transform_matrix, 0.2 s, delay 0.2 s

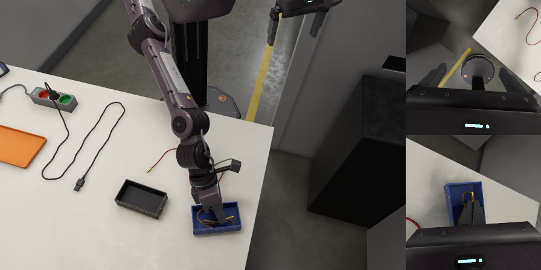R 824 -158 41, 55 21 -81, 84 -21 51, 2. L 528 116 353, 0 0 -100, 0 -100 0, 110. Camera 1077 -289 823, -55 17 -82, 29 96 0
right matrix: 0.059 0.835 0.546 0.824 0.956 -0.206 0.211 -0.158 0.289 0.510 -0.811 0.041; gripper: 0.002
left matrix: 1.000 0.000 -0.001 0.528 0.000 -1.000 0.001 0.116 -0.001 -0.001 -1.000 0.353; gripper: 0.110

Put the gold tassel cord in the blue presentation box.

right matrix: 0.060 0.835 0.547 0.823 0.955 -0.207 0.211 -0.157 0.289 0.510 -0.810 0.031; gripper: 0.000
left matrix: 1.000 0.000 0.000 0.528 0.000 -1.000 0.001 0.116 0.000 -0.001 -1.000 0.353
